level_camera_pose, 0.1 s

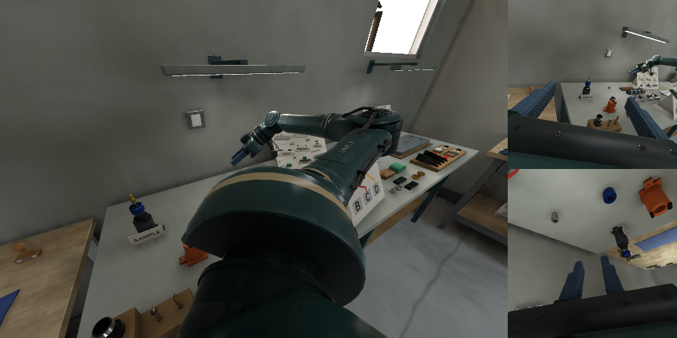R -74 314 580, -71 70 0, 1 1 -100, 28. L -367 175 -134, -10 7 99, 99 3 10, 110. Base. Head -79 32. Camera 574, 0 52 85, 100 0 0
R481578395429570500501501400028 L408544216490507599599503510110 B500500500 E500500

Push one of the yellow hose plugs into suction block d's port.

R482578395429570500501501400028 B491496502
